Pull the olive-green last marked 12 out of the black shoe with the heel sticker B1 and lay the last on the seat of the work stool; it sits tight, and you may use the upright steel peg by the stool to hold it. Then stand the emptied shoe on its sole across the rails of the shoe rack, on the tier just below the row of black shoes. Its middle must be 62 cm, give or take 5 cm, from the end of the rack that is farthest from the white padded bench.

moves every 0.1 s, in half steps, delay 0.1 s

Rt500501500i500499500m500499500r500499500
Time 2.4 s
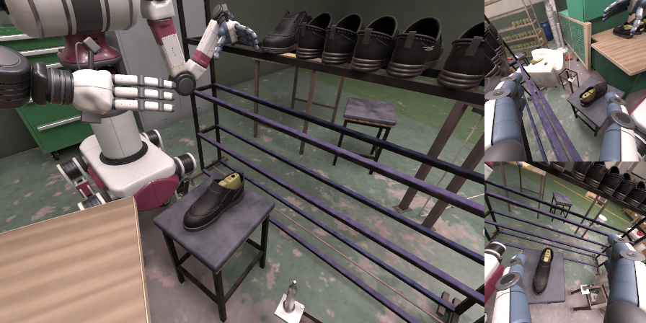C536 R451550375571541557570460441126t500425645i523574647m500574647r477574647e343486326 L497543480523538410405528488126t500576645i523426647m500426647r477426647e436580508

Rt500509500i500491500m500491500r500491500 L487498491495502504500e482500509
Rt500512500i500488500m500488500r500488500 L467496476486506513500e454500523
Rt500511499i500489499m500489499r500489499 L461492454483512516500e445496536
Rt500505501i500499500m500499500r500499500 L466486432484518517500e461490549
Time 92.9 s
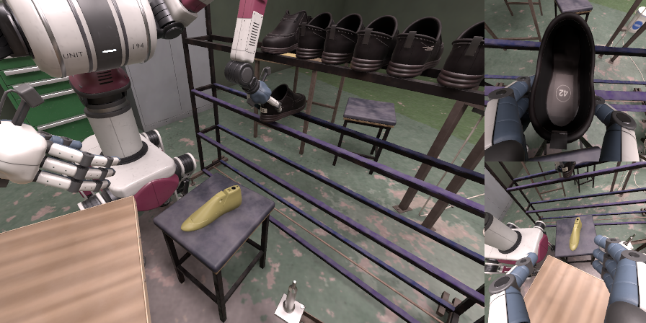C536 R430562338538562569580516442090t500445645i523553647m500553647r477553647e331528317 L532595471554569549567500426062t500537644i523456647m500457647r477460647e511479464

L509516509
L507514508
L506508505
L502500501502500496500
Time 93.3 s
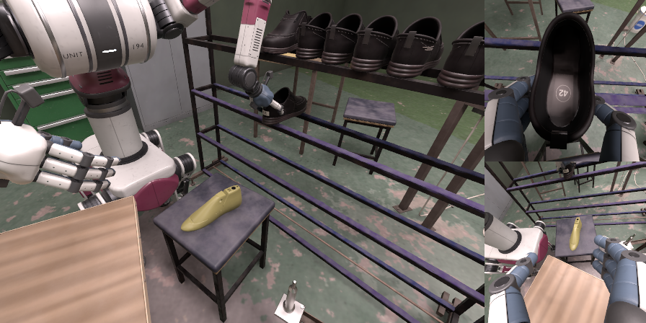C536 R430562338537562569580516442090t500445645i523553647m500553647r477553647e331528317 L534598473554569549567500426062t500537644i523456647m500457647r477460647e513482464

hold
L498498499
L500500500503500499500
L500504500
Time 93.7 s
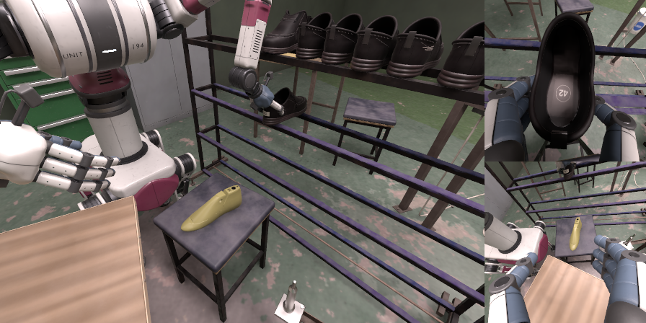C536 R430562338537562569580516442090t500445645i523553647m500553647r477553647e331528317 L534598473554568549567500426062t500537644i523456647m500457647r477460647e513482464

L500506500
L500504500
hold
hold
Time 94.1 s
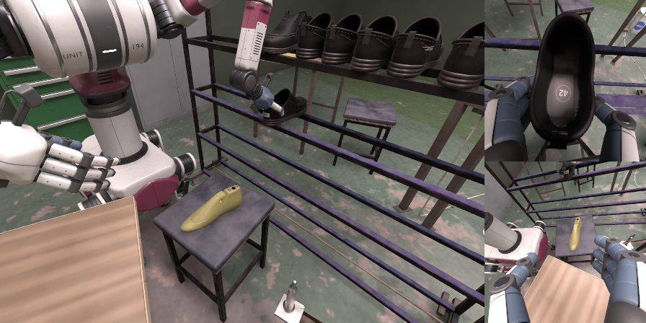C536 R430562338537562569580516442090t500445645i523553647m500553647r477553647e331528317 L534600473554568549567500426062t500537644i523456647m500457647r477460647e513483463

L498506499
L498510499
L498508499501500498500
hold
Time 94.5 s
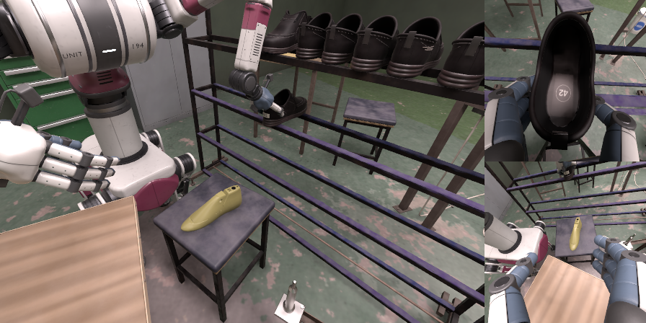C536 R430562338538562569580516442090t500445645i523553647m500553647r477553647e331528317 L534600473555567550567501426062t500537644i523457647m500457647r477460647e513484462

L499508502
hold
L499510502t500472493i500517497m500515498r500517497
Lt500490499i500506500m500505500r500506500
Lt500501500i500499500m500499500r500499500
Lt500502500i500498500m500498500r500498501
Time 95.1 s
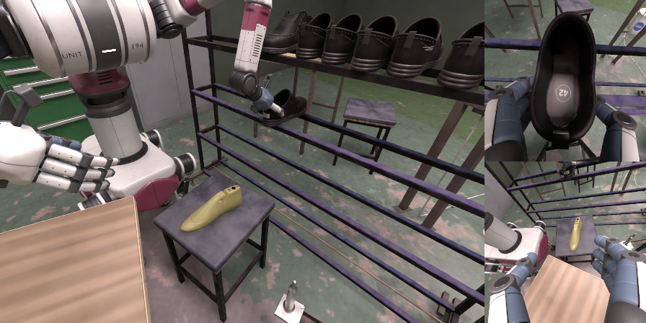C536 R430562338538562569580516442090t500445645i523553647m500553647r477553647e331528317 L534600473555567550567501426066t500540644i523456647m500456647r477459646e513485462

Lt500502500i500497500m500497500r500497501
Lt500502500i500496500m500496500r500496501
L502502501t500514500i500489500m500488500r500489500
Lt500521500i500487500m500486500r500484499
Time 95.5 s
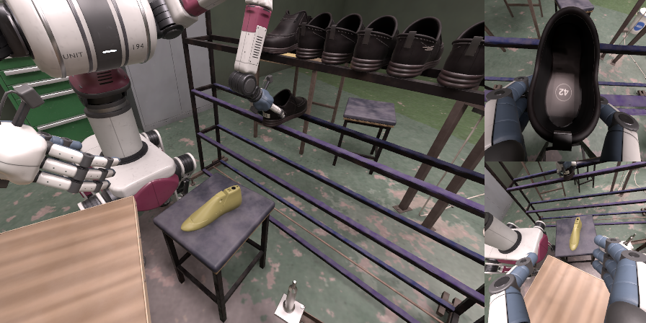C536 R430562338538562569580516442090t500445645i523553647m500553647r477553647e331528317 L534601473555567550567500426077t500545644i523450647m500450647r477453647e514485462

Lt500518500i500492500m500491500r500487499
L500500500499500502500t500508500i500498500m500498500r500495500
Lt500501500r500501500
hold
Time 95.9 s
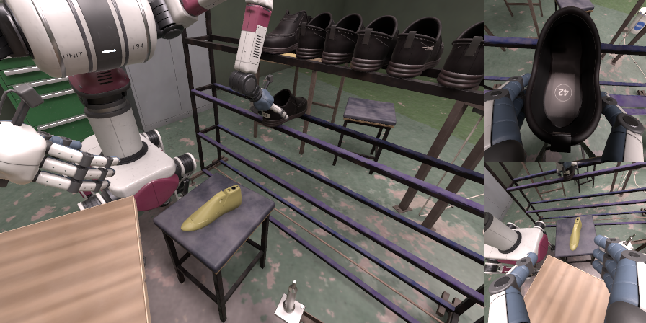C536 R430562338538562569580516442090t500445645i523553647m500553647r477553647e331528317 L534601473554568549567500426099t500559645i523443647m500442647r477442647e514485462

L497500496
L483492484
L467484469
L457480457
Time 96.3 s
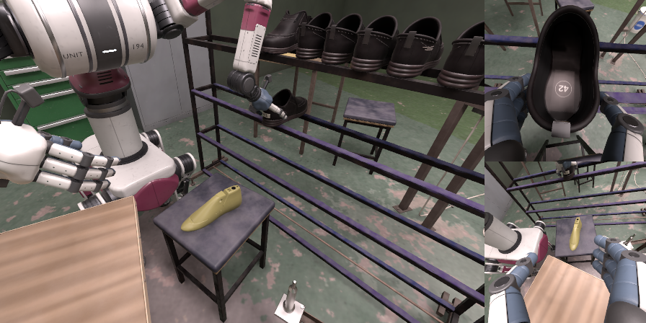C536 R430562338538562569580516442090t500445645i523553647m500553647r477553647e331528317 L530599470554568549567500426099t500559645i523443647m500442647r477443647e512484460

L454480451
L450482440
L446482431
L444484426
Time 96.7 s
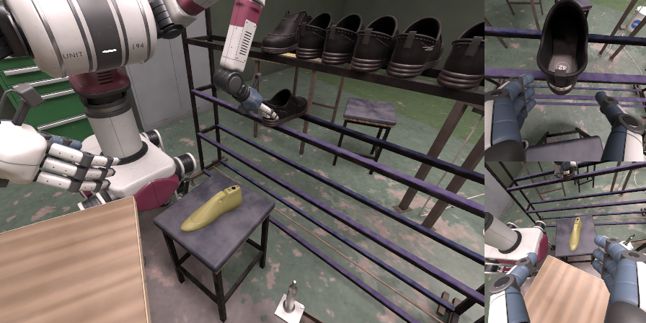C536 R430562338537562569580516442090t500445645i523553647m500553647r477553647e331528317 L519595457555568549567500426099t500559645i523443647m500442647r477443647e508482450

L447488425
L453490435
L465492450
L481496472
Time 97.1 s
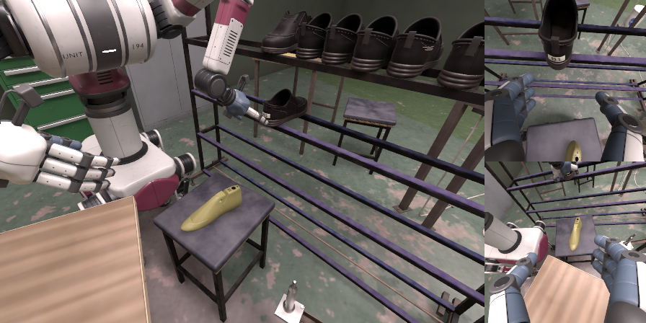C536 R430562338537562569580516442090t500445645i523553647m500553647r477553647e331528317 L509593443555568550567500426099t500559645i523443647m500442647r477443647e502482440

hold
hold
hold
hold
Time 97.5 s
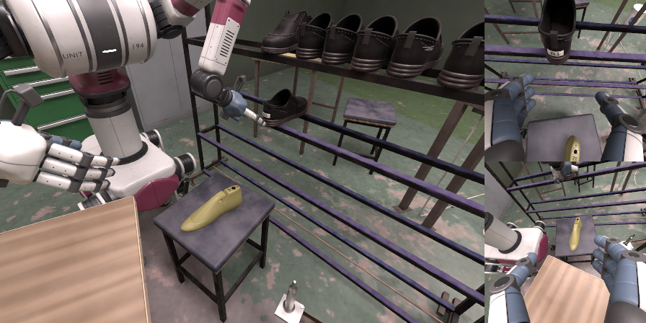C536 R430562338538562569580516442090t500445645i523553647m500553647r477553647e331528317 L508592442554568549567500426099t500559645i523443647m500442647r477443647e501482439

L500500500
hold
hold
hold
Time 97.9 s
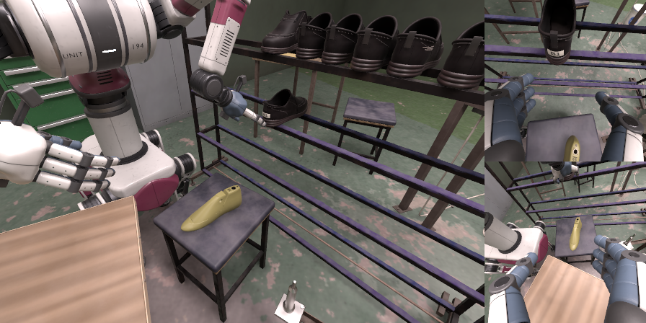C536 R430562338538562569580516442090t500445645i523553647m500553647r477553647e331528317 L508592442554568549567500426099t500559645i523443647m500442647r477443647e501482439

hold
hold
hold
hold
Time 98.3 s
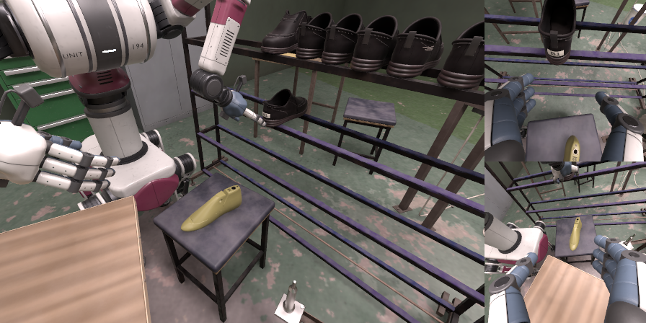C536 R430562338538562569580516442090t500445645i523553647m500553647r477553647e331528317 L508592442554568549567500426099t500559645i523443647m500442647r477443647e501482439

done
